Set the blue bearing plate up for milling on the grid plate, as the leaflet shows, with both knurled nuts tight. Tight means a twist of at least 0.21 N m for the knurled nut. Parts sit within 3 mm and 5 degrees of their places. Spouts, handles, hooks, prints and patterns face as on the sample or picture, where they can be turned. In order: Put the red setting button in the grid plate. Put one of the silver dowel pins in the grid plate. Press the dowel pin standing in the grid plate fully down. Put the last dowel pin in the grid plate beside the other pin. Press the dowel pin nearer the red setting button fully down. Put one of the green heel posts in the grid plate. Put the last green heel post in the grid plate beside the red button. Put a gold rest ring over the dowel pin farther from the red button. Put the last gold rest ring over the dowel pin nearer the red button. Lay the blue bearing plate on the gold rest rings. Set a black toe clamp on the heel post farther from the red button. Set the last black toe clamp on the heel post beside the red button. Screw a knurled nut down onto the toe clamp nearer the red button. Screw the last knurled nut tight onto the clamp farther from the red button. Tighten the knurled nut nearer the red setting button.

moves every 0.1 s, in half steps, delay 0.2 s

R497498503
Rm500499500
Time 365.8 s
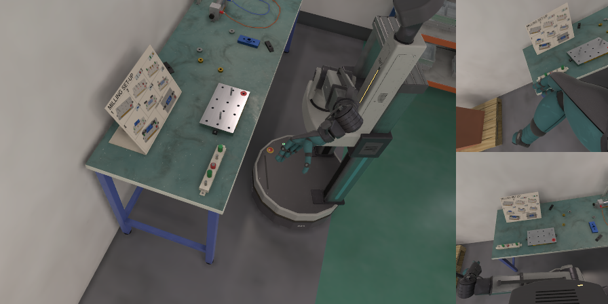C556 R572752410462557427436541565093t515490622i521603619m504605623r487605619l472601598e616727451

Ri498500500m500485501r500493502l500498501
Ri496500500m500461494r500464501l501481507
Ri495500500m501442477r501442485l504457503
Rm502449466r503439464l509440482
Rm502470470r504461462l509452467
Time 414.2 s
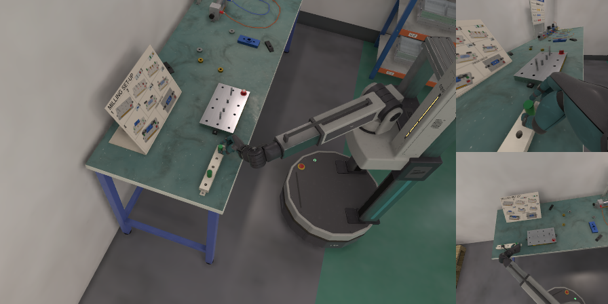C556 R519842486428569511515500599015t515524622i515571623m507536587r492532579l482532570e575807464

R500498503
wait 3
Rt500503500i499498500
R497502503t500506500i500495500
Rt500509500i500491499
Rt500511500i501490499
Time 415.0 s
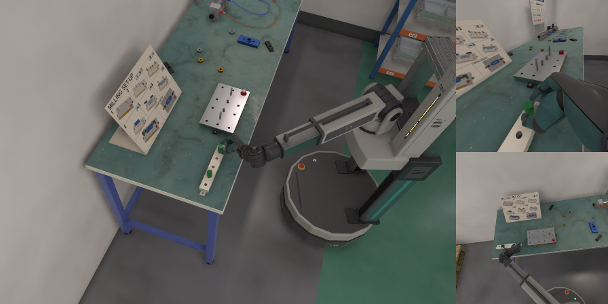C556 R519841486428569511515500599014t515524622i515571623m507536587r492532579l482532570e575807464

Rt500501500i500498500m500500499
Rt501506498i501492499m500499497r500499497l501500498
R498500501t501512495i502485497m500498496r500499496l501499496
Rt502516494i503483496m500498496r500499496l502499496
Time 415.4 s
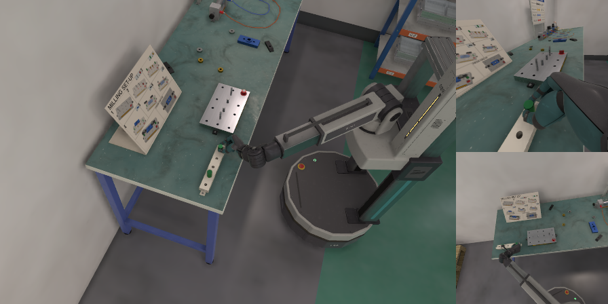C556 R518842486428569511515500599005t515531623i515565623m507536587r492532579l482532570e575807464

Rt502519493i503483495m500498496r500499496l501499496
Rt503520493i503482495m500498496r500499496l501499496
R500498503m500499496r500499496l501499496
R500490503m500499496r500499496l501500496
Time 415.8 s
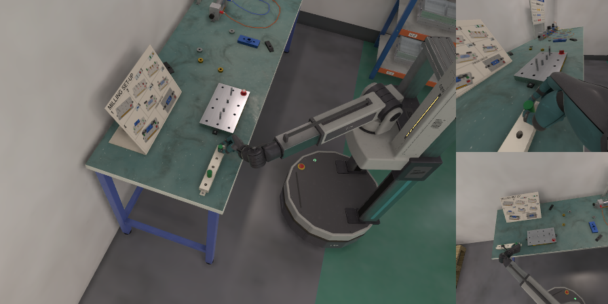C556 R518842486428569511515500599003t515531622i516563622m507534582r492531575l483531566e575807464

R498480501m500499496r500499496l501500496
R498472501m500499496r500499496
R500468506500502500500m500499496r500499496l500500497
R496466527500518503500m500499496r500499496
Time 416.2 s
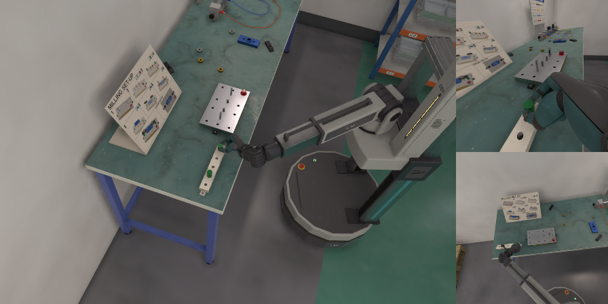C556 R518840486428569511515500599001t515531622i516564622m507532577r492529570l484531560e575805464

R493470551500534503500
R489480570500544500500m500500497r500500497
R487490584500550500500
R487498587500552500500
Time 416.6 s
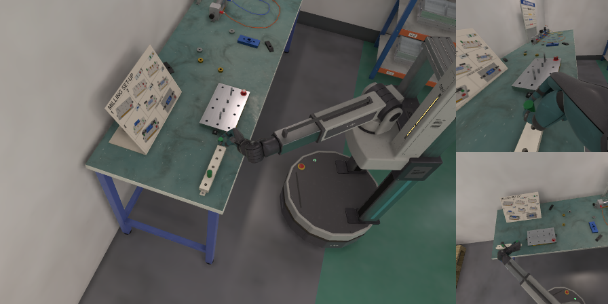C556 R518833491429568520528500596001t515531622i516563622m507531573r492528566l483531557e570799466

R487502584500550500500m500501498r500501497
R487506574500544500500
R491510563500536500500
R493514548500522500500
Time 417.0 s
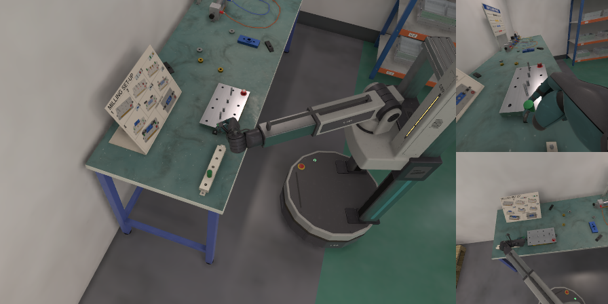C556 R516831510442568545561500579001t515531622i516563622m507532571r492529565l483531557e553798474

R496514532500510500500
R499508517
hold
hold
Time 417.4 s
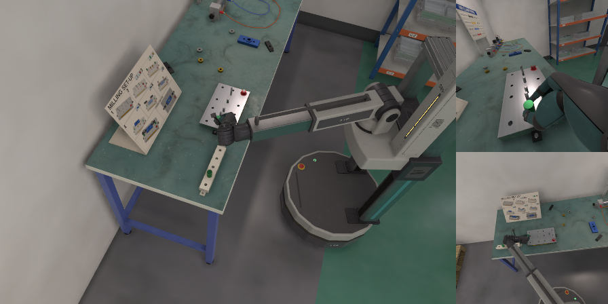C556 R515834521451568555575500566001t515531622i516563622m507532569r492529564l483531557e544801482

hold
R498502501
R498506501497500500500
R500508500496500498500
R500510500
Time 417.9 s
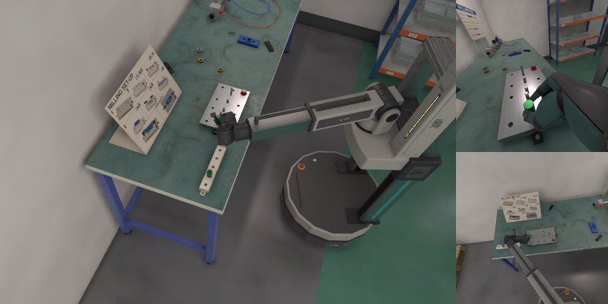C556 R515835522451568555575500566001t515531622i516563622m507532569r492529564l483531557e544801482

R498510501
R498510501
R500510503
R500510503t504519493
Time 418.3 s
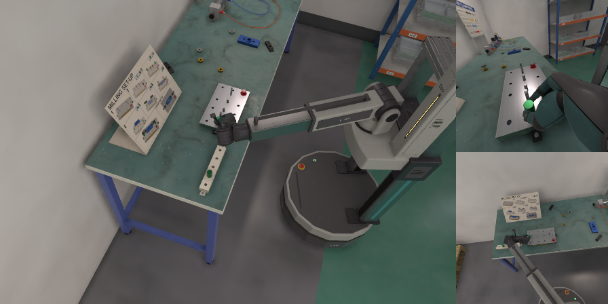C556 R515837522451569554575501566001t515531622i516563622m507532569r492529564l483531557e543802482

R500510500
R500510500
R500508503
hold
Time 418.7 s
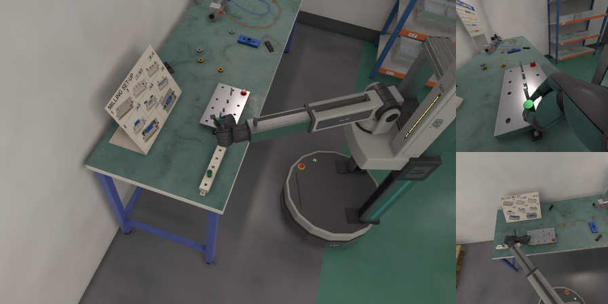C556 R515839522452569554575501566001t516531622i516563622m507532569r492529564l483531557e543804482

R498500501
hold
hold
Rt502510497i501491498r500500499
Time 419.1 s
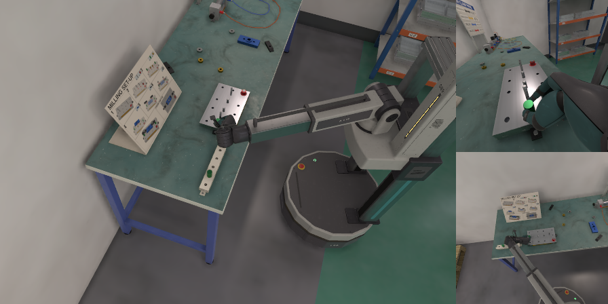C556 R515840522452569554575501566001t516531622i516563622m507532569r492529564l483531557e543805482

R500502503t501500500i500499500r500499500l501500500
Rt500499500i500501500r499500500l499500500
Rr500500499l499500500
Rt500499500i500501500l500500501
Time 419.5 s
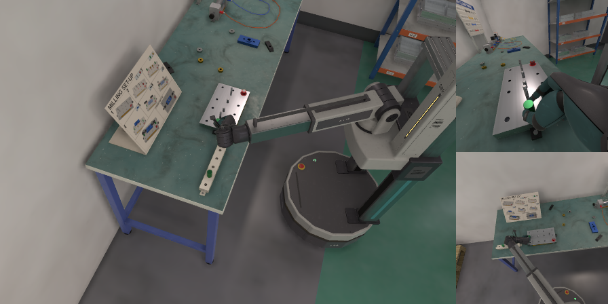C556 R515840522452569554575501566002t516531622i516564623m507532569r493529564l483531556e543806482

R498500501l501500500
Rt500496499i500505500m500500501r500500501l501500501
Rt499494499i499507500m500500503r500499505l501499505
Rt499495500m500502511r499501510l500501509
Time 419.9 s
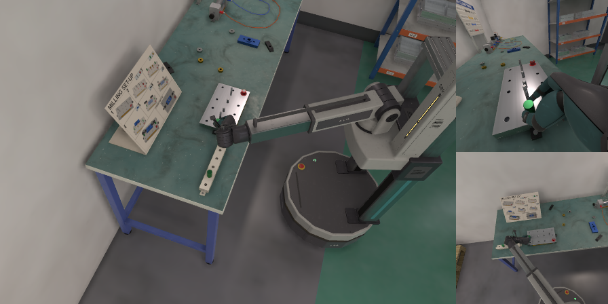C556 R515840522452569554575501566005t516529622i516566623m507532569r493529564l483531556e543806482

Ri499503500m500501507l500501506
Rm499503511r499501505l499502506
R500486503i500499500r500501503l500501506
R500466500i500499500m500502507r500502504l500501506
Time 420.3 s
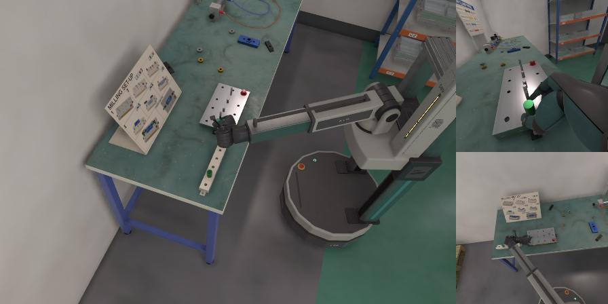C556 R515840522452569554575501566015t515523622i515572623m507534578r492530573l483531564e543806482

R502460480500488500500r500501502
R504466452500470500500m500501502r499501502
R505474425500454500500m500501501
R506482405500446500500
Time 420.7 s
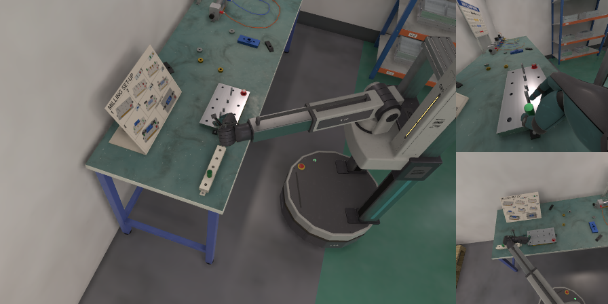C556 R515834518448569550570501571016t515523622i515572623m507536586r492531577l482532570e545801481

R506490398501442502500
R504494397501442502500
R501498397500442500500
R500502398500440500500
